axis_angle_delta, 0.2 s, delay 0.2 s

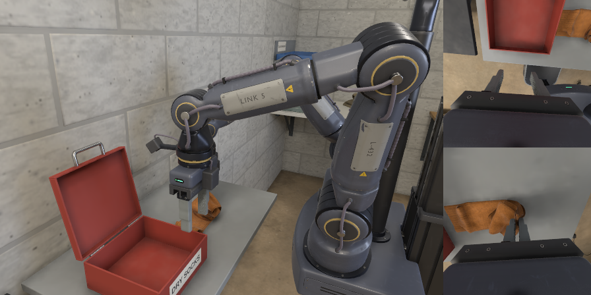R 476 46 874, 1 -10 -100, 5 -99 10, 7. L 340 368 1002, 0 0 -100, -1 -100 0, 58. Base. Camera 83 844 1355, 37 -86 -35, -91 -40 3

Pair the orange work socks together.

right position: -0.3 6.0 2.7; rotation: -1.00 -0.05 0.00 3.0; gripper: 0.8
left position: 0.0 0.0 0.0
base: 0.0 0.0 0.0
